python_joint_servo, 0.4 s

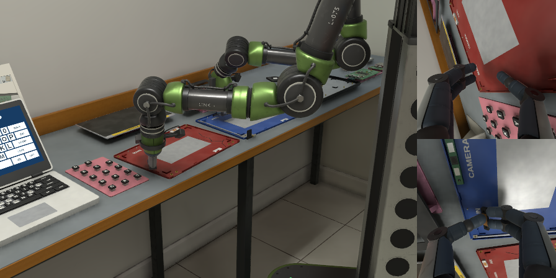R joints -2 -15 111 -28 -65 -134, 417 -254 19, 1 0 -100, -78 63 -1, 0, tips 0 -9 129, 12 8 130, -12 8 131. L joints 0 10 82 9 -88 -70, 571 101 35, 26 -72 -65, -22 61 -76, 36, tips 0 27 145, 12 -26 146, -12 -26 146. Torso joints 678. Base. Camera 240 1326 605, 12 -91 -39, -99 -13 -1
right.servo_j([-0.041, -0.270, 1.932, -0.484, -1.137, -2.334])
right.gripper.move(0.000)
right.move_thumb(0.000, -0.009, 0.129)
right.move_index(0.012, 0.008, 0.130)
right.move_middle(-0.012, 0.008, 0.131)
left.servo_j([-0.005, 0.181, 1.425, 0.159, -1.543, -1.217])
left.gripper.move(0.036)
left.move_thumb(0.000, 0.027, 0.145)
left.move_index(0.012, -0.026, 0.146)
left.move_middle(-0.012, -0.026, 0.146)
torso.move(0.678)
base.move(0.000, 0.000, 0.000)

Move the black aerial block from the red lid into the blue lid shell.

right.servo_j([-0.049, -0.265, 1.892, -0.496, -1.119, -2.312])
right.move_thumb(0.000, -0.003, 0.125)
right.move_index(0.012, 0.006, 0.130)
right.move_middle(-0.012, 0.006, 0.130)
left.servo_j([-0.002, 0.181, 1.398, 0.160, -1.521, -1.224])
left.gripper.move(0.065)
left.move_thumb(0.000, 0.056, 0.146)
torso.move(0.677)
